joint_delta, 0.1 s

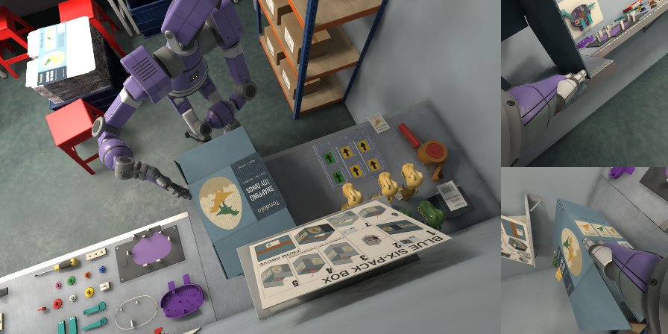R joints 0 55 41 116 112 -54 87, 444 -328 1111, 40 90 16, 70 -19 -69, 30, tips 56 104 75, 27 143 97, 4 154 101, -19 145 98. L joints 54 -1 -84 94 -9 -65 60, 340 -235 771, 11 -19 -98, -81 56 -20, 30, tips 57 -103 74, 27 -144 97, 4 -154 102, -18 -145 98. Torso joints 436. Base. Camera 914 -304 2097, -30 17 -94, 66 75 -8

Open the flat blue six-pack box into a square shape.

R550557376533436602517499t500500501m499499501r500500499 L524500489484570496484485t501500500i499501501m506521518r505509508 B500500500
